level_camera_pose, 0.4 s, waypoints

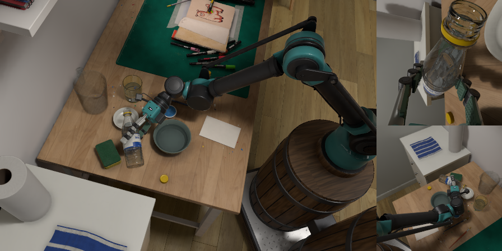R -94 1059 520, -60 38 -71, 29 92 24, 59. Camera 1873, 10 87 49, 99 -11 0
R476765380440538429529592524059

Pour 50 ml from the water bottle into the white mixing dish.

R476765380441538429529592524055
